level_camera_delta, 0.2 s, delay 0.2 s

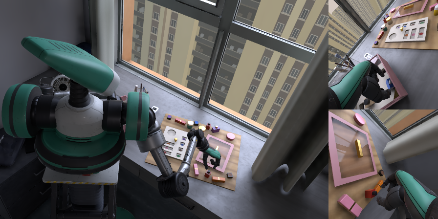R 390 1161 873, 7 93 -37, 99 0 17, 14, tips 15 27 124, 15 69 126, 6 43 75, -10 41 66, -21 39 60. L -78 1158 1141, -9 99 -9, -84 -12 -53, 25, tips 15 -19 125, 15 -74 125, 6 -44 74, -10 -40 66, -21 -39 60. Base. Camera 2046, 8 67 74, 99 -13 0

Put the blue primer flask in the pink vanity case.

R500500500500500500501t500500500i500500500r500500500l500500500 L502532500500500499501t500500500i500500500m500500501r500500501l500500500 B500500500
